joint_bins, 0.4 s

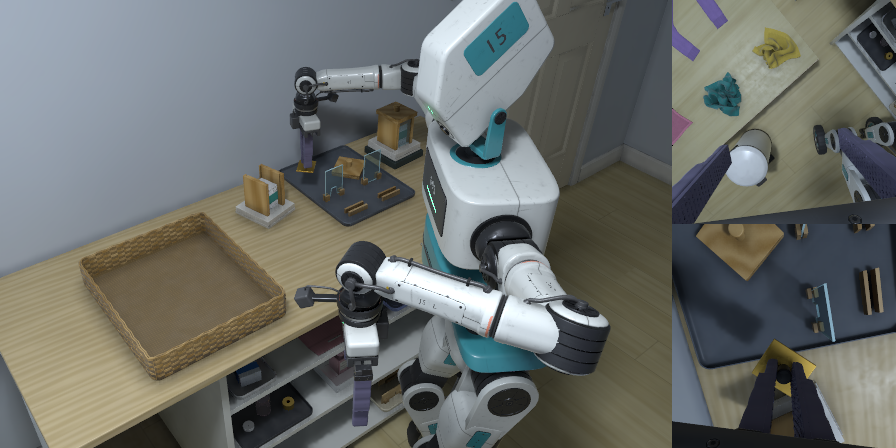R joints 72 87 -76 84 -91 86 -16, 383 -586 121, 0 0 -100, -23 97 0, 17. L joints -3 112 17 115 116 -93 29, 345 397 292, 0 0 -100, 0 -100 0, 128. Torso joints 380. Base. Camera 452 1139 1196, -7 -79 -60, -100 8 2

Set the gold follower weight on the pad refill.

167 95 121 111 121 160 57 0 128 128 128 128 128 128 128 255 128 128 128 128
